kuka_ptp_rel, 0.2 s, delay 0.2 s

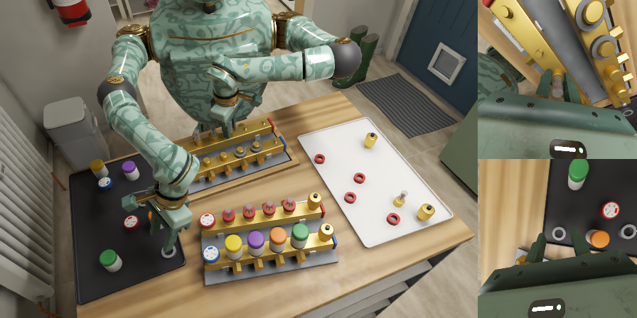R joints 113 5 -101 43 -136 110 55, 711 -160 86, 24 -33 -91, -81 -59 0, 46. L joints 120 18 -94 119 135 -101 9, 378 23 73, 0 0 -100, 84 -54 0, 24. Torso joints 216. Base. Camera 1056 15 767, -63 3 -78, 10 99 -4

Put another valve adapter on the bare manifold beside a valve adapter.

R: PTP_REL {A1 -0.10, A2 -0.04, A3 0.00, A4 -0.08, A5 -0.01, A6 -0.07, A7 0.01}
L: PTP_REL {A1 -4.67, A2 -0.13, A3 4.29, A4 0.19, A5 0.74, A6 -6.39, A7 -20.21}
L: GRIP(0.0)
